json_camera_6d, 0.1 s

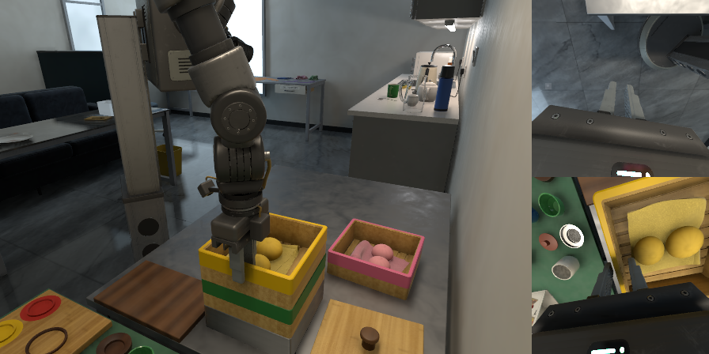R -38 162 597, 1 92 39, 45 -35 82, 28. L -125 -254 1497, 0 93 37, -65 28 -70, 16. Base. Camera 548, -1 -93 -38
{"right": {"position": [-0.038, 0.162, 0.597], "rotation": [-0.890, -0.165, 0.424, 0.455, -0.350, 0.819], "gripper": 0.028}, "left": {"position": [-0.125, -0.254, 1.497], "rotation": [0.758, 0.240, -0.607, -0.653, 0.284, -0.702], "gripper": 0.016}, "base": [0.000, 0.000, 0.000]}

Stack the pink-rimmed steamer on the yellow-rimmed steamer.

{"right": {"position": [-0.033, 0.134, 0.589], "rotation": [-0.890, -0.166, 0.425, 0.456, -0.350, 0.818], "gripper": 0.028}, "left": {"position": [-0.125, -0.254, 1.498], "rotation": [0.758, 0.240, -0.607, -0.653, 0.284, -0.702], "gripper": 0.016}, "base": [0.000, 0.000, 0.000]}
